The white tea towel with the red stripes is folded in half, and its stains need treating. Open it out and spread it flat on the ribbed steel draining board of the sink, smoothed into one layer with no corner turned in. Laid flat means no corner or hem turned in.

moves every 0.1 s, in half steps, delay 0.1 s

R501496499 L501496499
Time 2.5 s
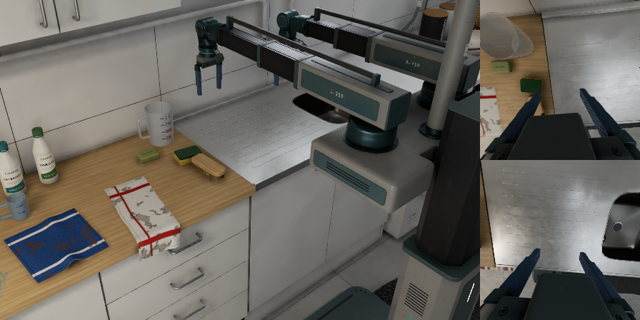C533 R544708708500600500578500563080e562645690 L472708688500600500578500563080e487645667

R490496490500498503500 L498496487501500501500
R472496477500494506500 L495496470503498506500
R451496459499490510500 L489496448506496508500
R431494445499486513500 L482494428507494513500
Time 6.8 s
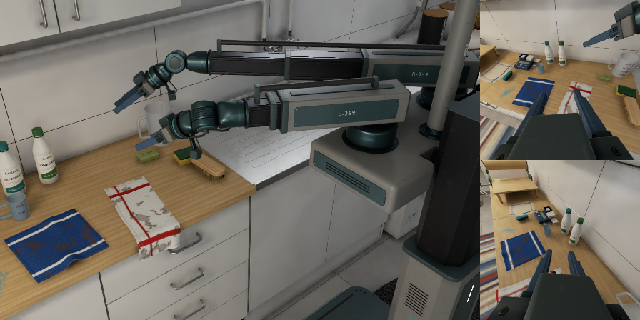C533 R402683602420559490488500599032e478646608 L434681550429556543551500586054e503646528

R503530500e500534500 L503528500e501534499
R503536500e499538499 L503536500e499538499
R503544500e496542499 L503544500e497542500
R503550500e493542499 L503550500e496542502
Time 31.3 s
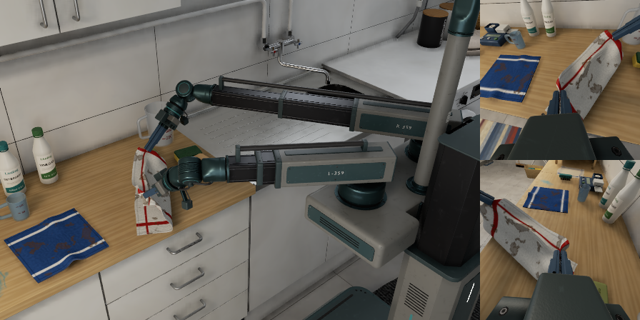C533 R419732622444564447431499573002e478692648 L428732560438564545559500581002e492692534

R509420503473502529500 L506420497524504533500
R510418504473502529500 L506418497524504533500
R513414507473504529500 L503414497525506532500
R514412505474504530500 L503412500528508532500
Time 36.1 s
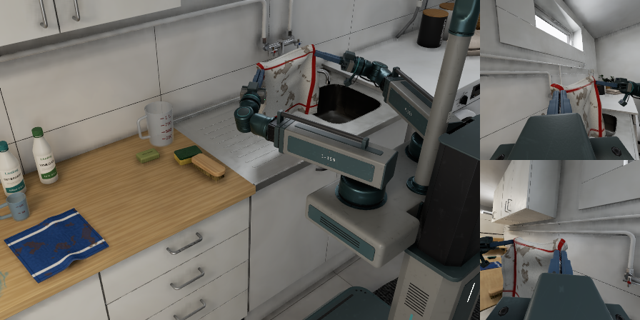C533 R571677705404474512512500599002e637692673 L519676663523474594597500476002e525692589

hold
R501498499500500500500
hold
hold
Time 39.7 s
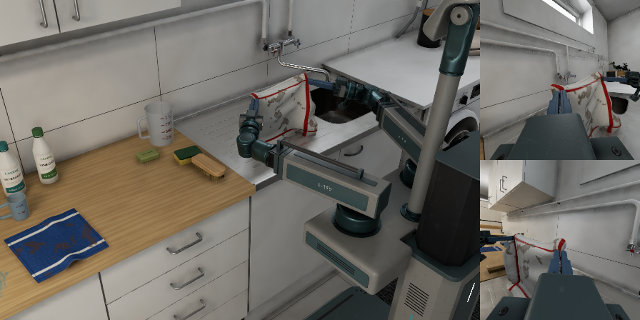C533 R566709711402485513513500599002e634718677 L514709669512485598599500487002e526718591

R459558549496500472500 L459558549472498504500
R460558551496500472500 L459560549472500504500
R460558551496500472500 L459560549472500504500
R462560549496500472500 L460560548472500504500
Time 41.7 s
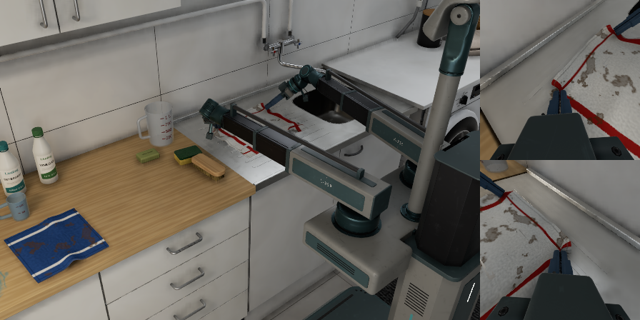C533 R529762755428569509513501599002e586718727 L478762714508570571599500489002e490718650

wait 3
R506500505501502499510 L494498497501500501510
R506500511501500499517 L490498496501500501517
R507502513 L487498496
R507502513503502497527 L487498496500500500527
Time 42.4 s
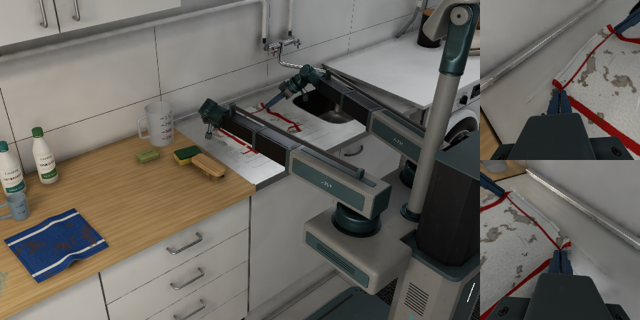C533 R529762756428569509513501599002e586718728 L477762714508570571599500489004e489718650

R507500510 L491496497
R504496507500500500527 L494496497501500501513
R504496507 L494494497
R502496507500500500509 L493496499500500500510
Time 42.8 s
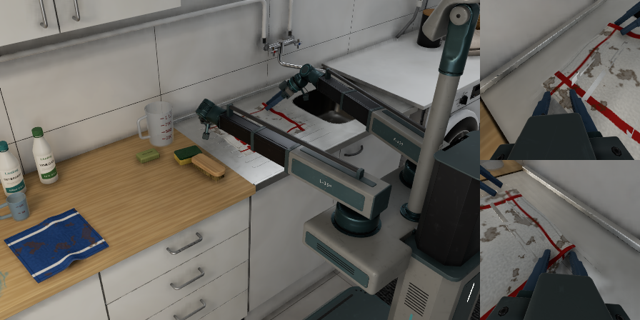C533 R530762759429570510514500599039e587718730 L474762714508570571599500489038e487718650

R502496507 L490496499
R502496507 L490496499
hold
hold
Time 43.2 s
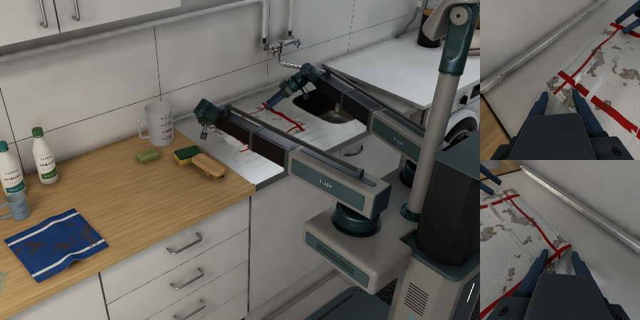C533 R530762761429570510514500599047e587718732 L472762714508570571599500489048e485718650

R501496499
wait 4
L499496499
hold
L500496497
hold
hold
R500486500502500507500 L500486500506500500500
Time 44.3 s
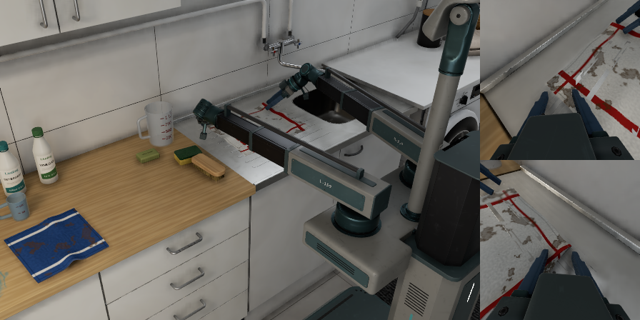C533 R531762761429570510514500599047e587718732 L472762714508570571599500489048e484718650

R500476503503500514500 L497476500513500498500
R504464504503500520500 L493464496518500498500
R513456504503498523500 L493456490524500498500
R531456496503494523500 L496456475521504498500
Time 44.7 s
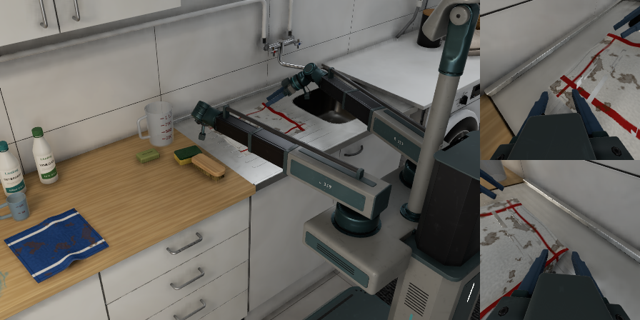C533 R531757762422561511513500599047e590718732 L471757713509562578599500489048e483718647

R546464486502490518500 L500464456518506498500
R550476479500490511500 L504474452513508498500
R546484477502490507500 L506484456506508500500
R536490482502492504500 L506492467503506500500
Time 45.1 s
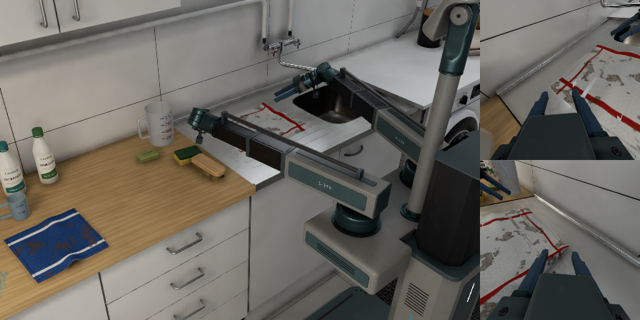C533 R541751759415552506507500600047e602718732 L471751705513552584599500484048e482718636

R526494487500494500500 L505496474
R514498491500496500500 L502496486500502500500
R504496496 L501496496
hold
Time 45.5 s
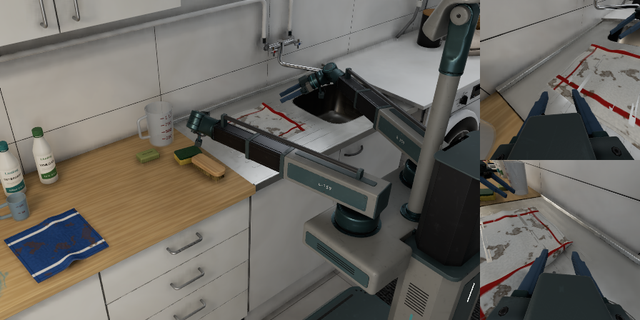C533 R545750756414551503503499600047e608718731 L471751700515551584598500482048e481718631

hold
hold
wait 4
L510498501500494500472
L520498505500488500500
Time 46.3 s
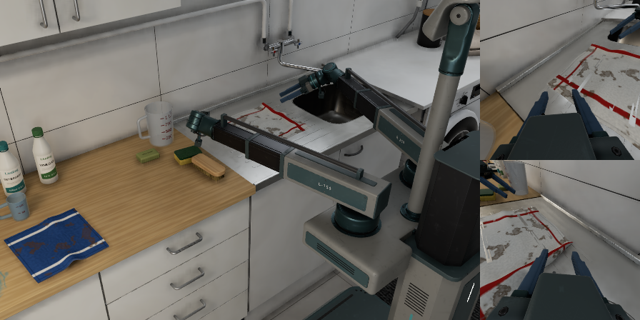C533 R545750757414551503503500600047e608718731 L471751701515551584598500483048e481718631

L530498512500482500500
L536500515497476500500
L542506517494472500500
L543510519493470499500
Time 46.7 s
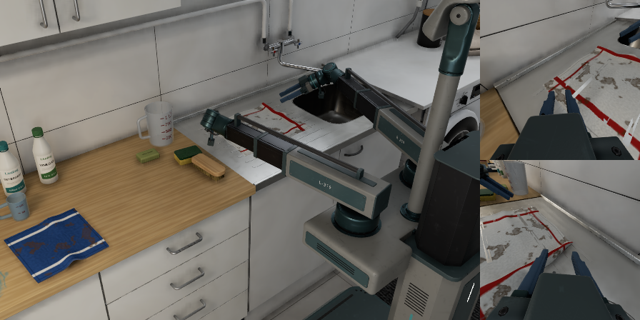C533 R545750757414551503503500600047e608718731 L478752704502553585600500498020e493718632

L542516520490470499500
L537522519487474499500
L526528513483480498500
L514532508479486496500
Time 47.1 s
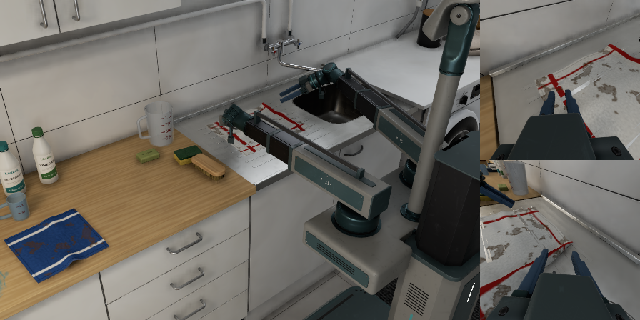C533 R545750757414551503503500600047e608718731 L487756708485560578598500519020e511718638

L507528504482492496500
L504520501487496496500
L501508499
L501500499497500500500
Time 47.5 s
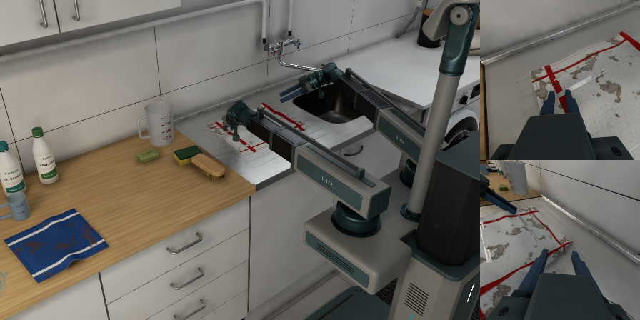C533 R545750757414551503503500600047e608718731 L488762709483570570597500524020e514718644

hold
L501498499
hold
L501500499499500499500
L501504499496500499500
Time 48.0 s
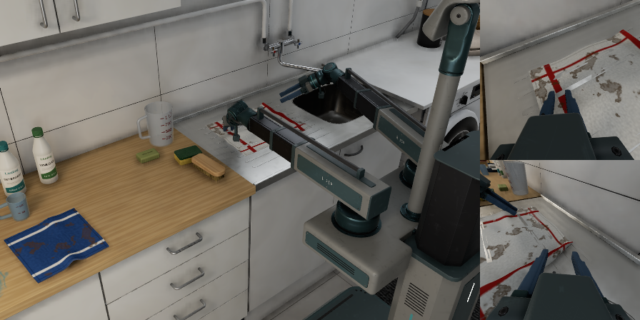C533 R545750757414551503503500600047e608718731 L489762709483570569597500524020e514718645

L501508499494500497500
L501508499493500499500
L500508497493500499500
L500508497494500497500
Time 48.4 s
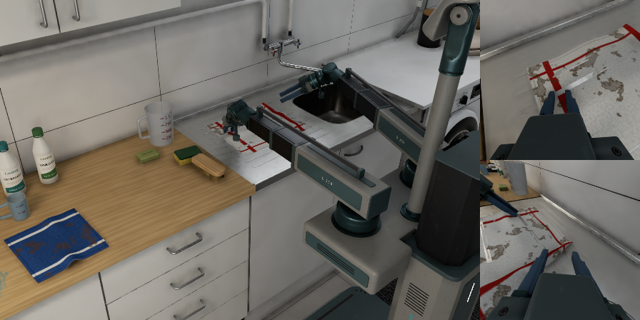C533 R545750757414551503503500600047e608718731 L489765709483574565597500524020e514718647

L501496499501500501500
hold
hold
hold
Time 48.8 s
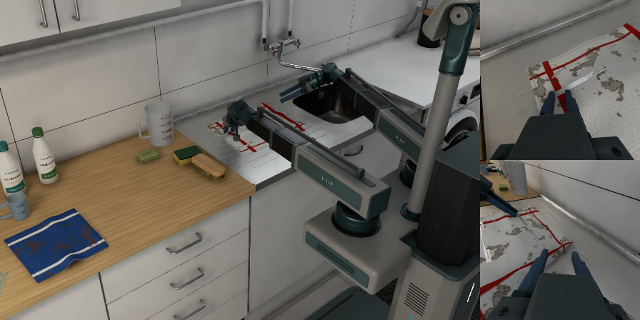C533 R545751757414551503503500600047e608718731 L489764709483574566597501525020e514718647

hold
hold
L499498499
L499498499499500499500
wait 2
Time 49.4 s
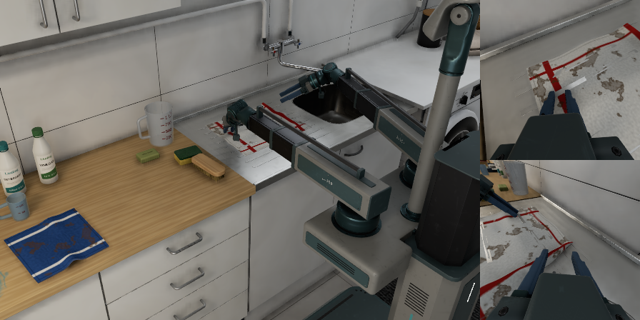C533 R545750757414551503503500600047e608718731 L489765709483574565597500525020e513718647

L497498494
L493498490
L488498486
L485498483
L482498481
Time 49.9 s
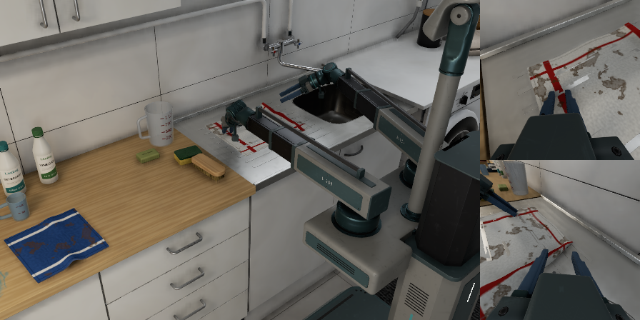C533 R545750757414551503503500600047e608718731 L487765708483574565597500525020e512718646

L478498479
L478498479
L480498478
L481498479
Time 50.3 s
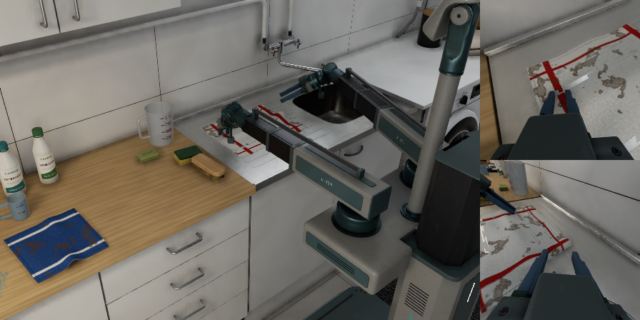C533 R545750757414551503503500600047e608718731 L483765704483574565597500524020e509718643

L482498481
L485498486
L488498489
hold
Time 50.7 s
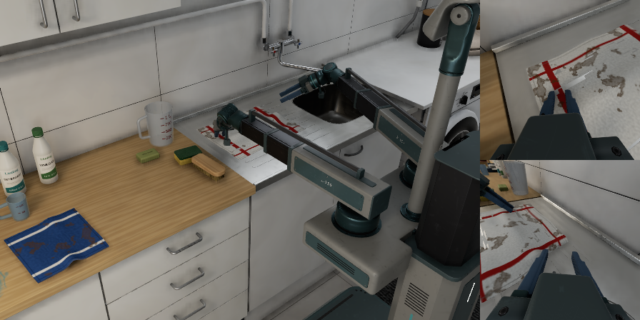C533 R545750757414551503503500600047e608718731 L479765701483574565597500524020e506718640

L498498496
hold
hold
L497498494
L493498490500498500500
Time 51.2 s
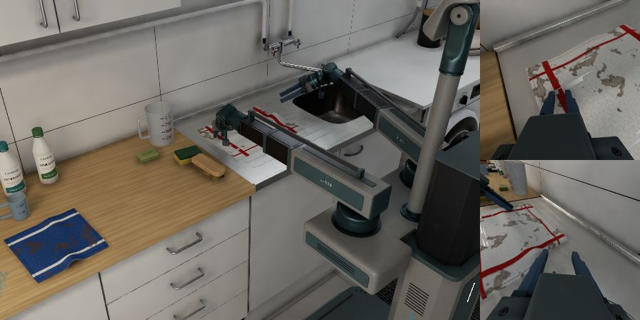C533 R545750757414551503503500600047e608718731 L479765700483574565597500525020e505718640

L490498485500496500500
L487498482500494500500
L485498481500492500500
L482498481500492500500
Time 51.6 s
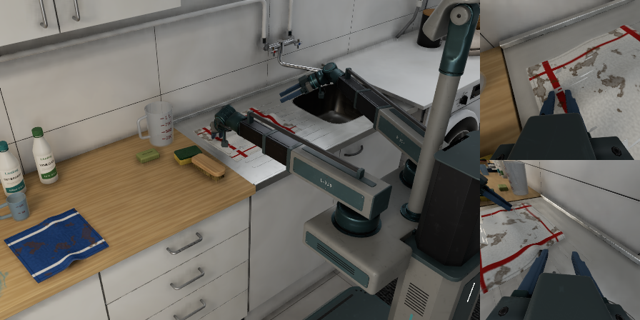C533 R545750757414551503503500600047e608718731 L476765697481574565596500528020e505718637

L482498481500492500500
L485498481500494500500
L490498485500496500500
L491498489500496500500
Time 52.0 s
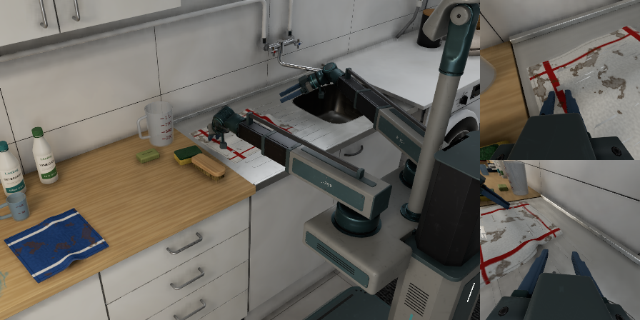C533 R545750757414551503503500600047e608718731 L473765694478574564595500532020e504718635

hold
hold
L500498497
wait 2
R487496493500500500503 L501494499501500501500
R471496487 L501490499504500501500
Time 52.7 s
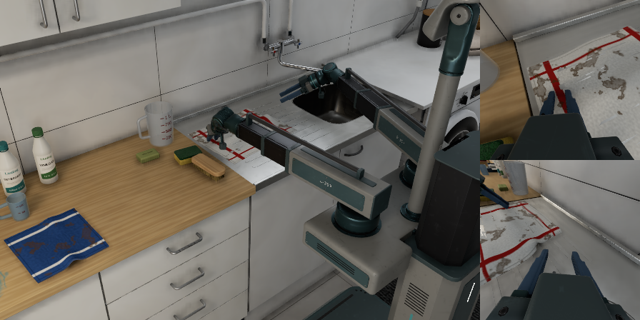C533 R545750757414551503503500600047e608718731 L472765693477574564594500534020e503718634

R457498479 L500484497509500503500
R447498475500498500500 L500480497510500504500
R434498471500498500500 L501476499511500505500
R428500471500500497500 L500474500514500505500
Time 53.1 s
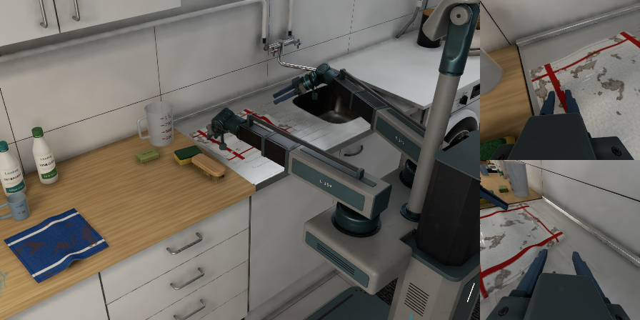C533 R536751753414551502502500600050e600718728 L472762693476570567594500534020e504718631

R426502468500500497500 L501472496514500505500
R427506470500500494500 L504474493513500504500
R428514471501500490500 L508472488513502504500
R434522474500500486500 L514470483514502505500
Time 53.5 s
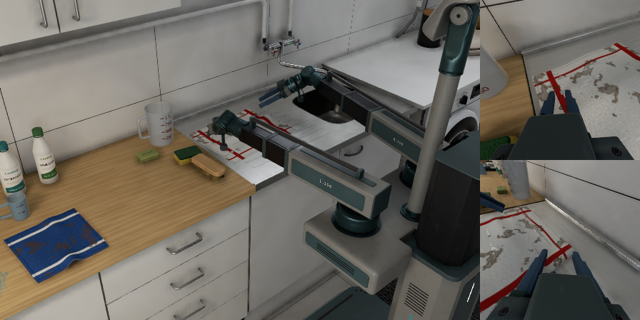C533 R520752746416554502502500600050e585718723 L472757692474562574594500534020e506718627

R451530482499500480500 L519468474514504505500
R471534492499500477500 L523470470514506505500
R487528499499500480500 L519474474510504504500
R497518500500500486500 L514482480509504503500
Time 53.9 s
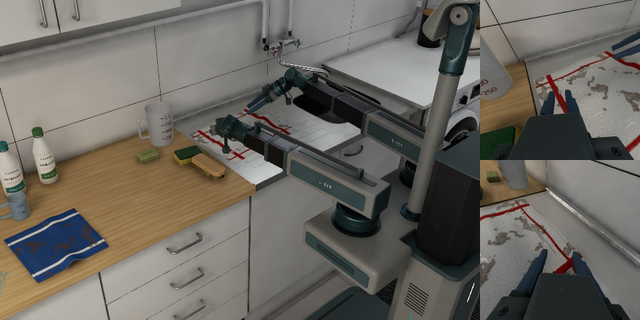C533 R508759743424565502502500600050e570718721 L476751687474553581595500531020e510718618

R500508500 L508490488
hold
hold
hold
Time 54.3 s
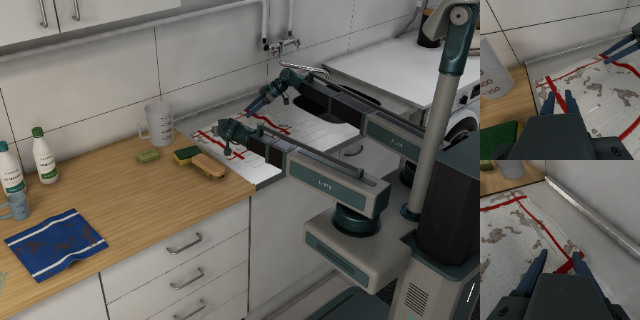C533 R507762743428570501502500600050e567718721 L478749684475550583596500529020e512718615

hold
hold
L501496499
R503498500500500500500
hold
R501496499
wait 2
R501500499501500499500
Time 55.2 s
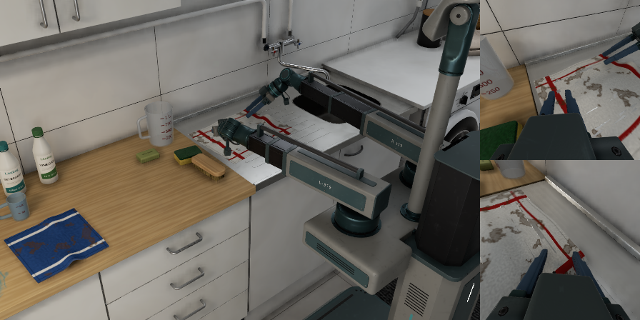C533 R508762743428570501502500600050e567718721 L478749685475550583596500529020e512718615

R501504499501500496500
R500506497500500494500
R501508499498500493500
R501508499500500492500
